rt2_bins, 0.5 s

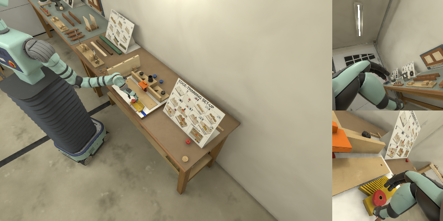R 245 -631 82, 0 0 -100, -3 -100 0, 48, tips 13 9 105, 20 69 105, 6 70 105. L 252 618 252, 78 14 -61, -46 -54 -71, 60, tips 12 -3 104, 18 -76 105, 4 -76 105. Base. Camera -479 -1295 1182, 54 28 -80, 46 -89 0

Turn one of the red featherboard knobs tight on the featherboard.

0 128 128 116 127 130 128 103 128 128 128 128 128 128 128 128 128 128 128 128 128 128 128 63 128 128 128 128 128 128 128 128 128 128 128 128
